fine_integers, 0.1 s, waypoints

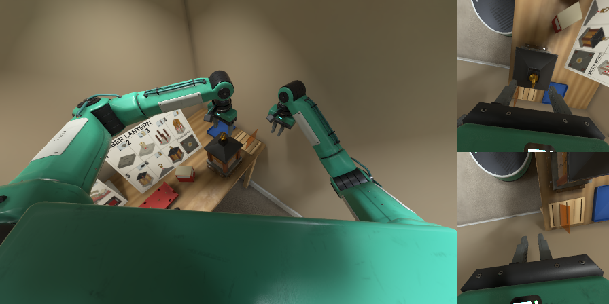R 607 -194 252, -1 0 -100, 58 81 -1, 22. L 569 54 297, 0 0 -100, 58 82 0, 69. Base. Camera 126 4 802, 54 3 -84, 6 -100 0
60739,-19366,25212,-9595,-29844,112,2175,56916,5407,29734,-9484,-29913,-13,6894,0,0,0

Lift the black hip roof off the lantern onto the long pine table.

60788,-19440,25238,-9595,-29840,114,2175,57034,5381,29044,-9291,-29922,-44,6894,6,37,-4
